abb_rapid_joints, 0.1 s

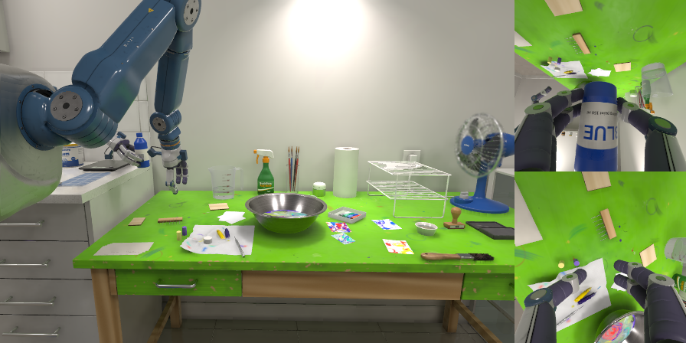R joints 156 27 132 -95 -18 82, 487 -286 169, 36 0 -93, 92 -13 36, 38, tips 0 -28 146, 12 27 147, -12 27 146. L joints 111 -13 47 -116 70 -21, 672 -94 222, -6 -81 -59, 100 -8 0, 39, tips 0 28 145, 12 -29 146, -12 -27 146. Torso joints 702. Camera -501 -579 419, 98 3 -20, 3 -100 0
T_ROB_R: MoveAbsJ [156.0,27.1,131.8,-94.8,-18.3,82.1], vmax, fine, tool0;
T_ROB_R: g_MoveTo 38.5;
T_ROB_R: Set_thumb [0.0,-28.2,145.6];
T_ROB_R: Set_index [11.5,27.4,146.7];
T_ROB_R: Set_middle [-11.5,27.4,146.5];
T_ROB_L: MoveAbsJ [111.1,-13.4,47.5,-115.5,69.8,-20.6], vmax, fine, tool0;
T_ROB_L: g_MoveTo 38.6;
T_ROB_L: Set_thumb [0.0,27.7,144.8];
T_ROB_L: Set_index [11.5,-28.6,146.3];
T_ROB_L: Set_middle [-11.5,-27.5,146.2];
Set_torso [701.8];

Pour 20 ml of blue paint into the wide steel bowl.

T_ROB_R: MoveAbsJ [156.1,20.6,127.4,-94.1,-3.6,103.8], vmax, fine, tool0;
T_ROB_R: g_MoveTo 39.1;
T_ROB_R: Set_thumb [0.0,-28.4,145.6];
T_ROB_R: Set_index [11.5,27.8,146.5];
T_ROB_R: Set_middle [-11.5,27.8,146.5];
T_ROB_L: MoveAbsJ [111.2,-13.4,47.6,-115.5,69.8,-20.6], vmax, fine, tool0;
T_ROB_L: g_MoveTo 23.8;
T_ROB_L: Set_thumb [0.0,-4.7,131.5];
T_ROB_L: Set_index [11.5,-0.9,136.3];
T_ROB_L: Set_middle [-11.5,0.2,135.4];
